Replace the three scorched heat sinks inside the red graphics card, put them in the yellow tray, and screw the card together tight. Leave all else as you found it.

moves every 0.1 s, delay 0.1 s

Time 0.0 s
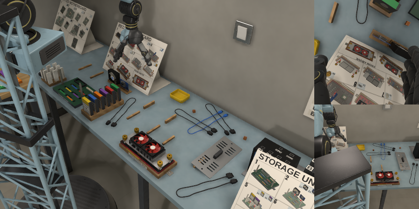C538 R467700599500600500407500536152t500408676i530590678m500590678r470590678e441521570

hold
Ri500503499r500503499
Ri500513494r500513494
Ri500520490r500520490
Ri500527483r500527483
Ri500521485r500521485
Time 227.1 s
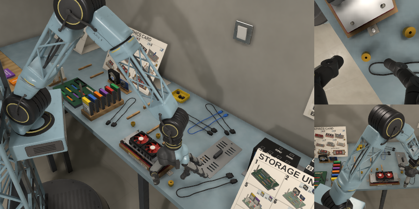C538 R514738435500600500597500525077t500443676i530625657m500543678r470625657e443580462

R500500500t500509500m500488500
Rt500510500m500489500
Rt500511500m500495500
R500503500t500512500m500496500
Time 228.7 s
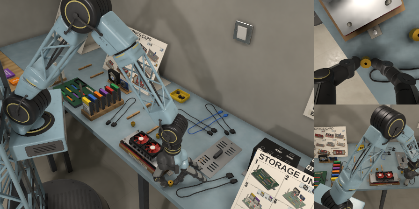C538 R513744434500600500597500525017t500476675i530622659m500516678r470621660e448583462

R500490501t500507498i500492506r500492506
R497483505500494500500i500492506r500492506
R492479511500484500500i500492505r500492505
R487477519500473500500i500492505r500492505
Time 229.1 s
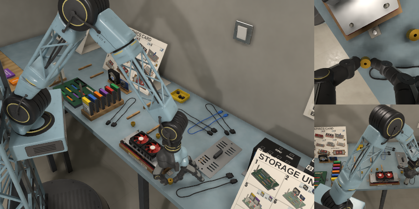C538 R512739436500600500595500531016t500477675i530612667m500516677r470612667e443579463

R484476525500466500500i500492505r500492505e472481508
R483478527500465500500i500492505r500492505e473483510
R485481525500468500500i500492504r500492504e476486510
R488485518500474501500i500493503r500493503
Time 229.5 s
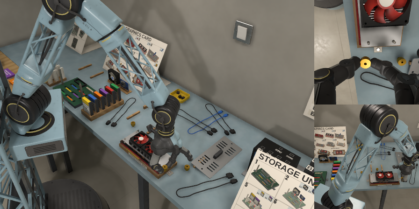C538 R507731445501600500574500567016t500477675i530603672m500516677r470603672e434573466

R491490513500482501500i500494503r500495502
R496494508500490500500
R498497503500496500500
hold
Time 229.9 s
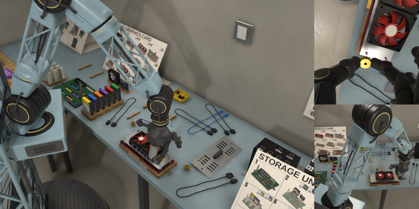C538 R503726451501600500552500586016t500477675i530596676m500516677r470596675e427570468

hold
hold
R500501500
R500504500
R501505501
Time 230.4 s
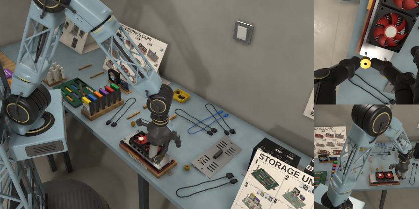C538 R503726451501600500551500586016t500477675i530595677m500516677r470596675e427570468

R501505501
R500505501
R500505500
R501505500
